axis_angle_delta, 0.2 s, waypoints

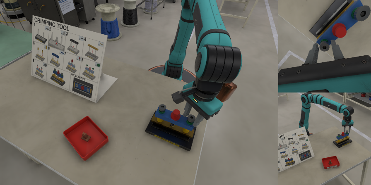R 735 242 124, 0 0 -100, -50 -87 0, 36. Base. Camera 1091 219 564, -61 -31 -73, -48 88 3

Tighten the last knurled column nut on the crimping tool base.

position: 0.0 0.1 0.0; rotation: 0.00 0.01 1.00 10.5; gripper: 0.0
base: 0.0 0.0 0.0
